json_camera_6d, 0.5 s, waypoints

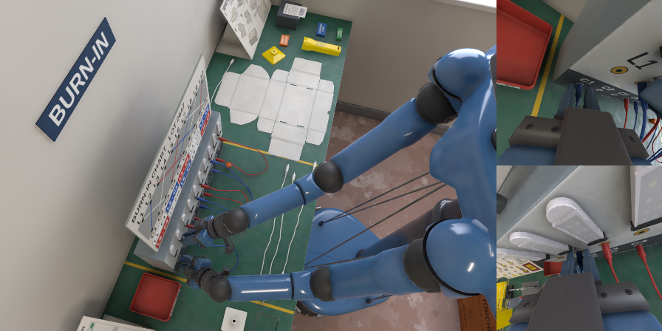R -209 249 1138, -78 36 52, 24 -59 77, 17. L -223 341 1189, -62 -15 77, 25 -97 1, 22. Base. Camera 2066, 2 -43 -90
{"right": {"position": [-0.209, 0.249, 1.138], "rotation": [-0.582, -0.719, -0.378, 0.235, -0.595, 0.769], "gripper": 0.017}, "left": {"position": [-0.223, 0.341, 1.189], "rotation": [-0.745, -0.201, -0.636, 0.250, -0.968, 0.013], "gripper": 0.022}, "base": [0.000, 0.000, 0.000]}

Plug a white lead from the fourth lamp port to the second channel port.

{"right": {"position": [-0.206, 0.247, 1.136], "rotation": [-0.582, -0.719, -0.378, 0.234, -0.594, 0.770], "gripper": 0.022}, "left": {"position": [-0.218, 0.342, 1.182], "rotation": [-0.745, -0.201, -0.636, 0.250, -0.968, 0.013], "gripper": 0.022}, "base": [0.000, 0.000, 0.000]}
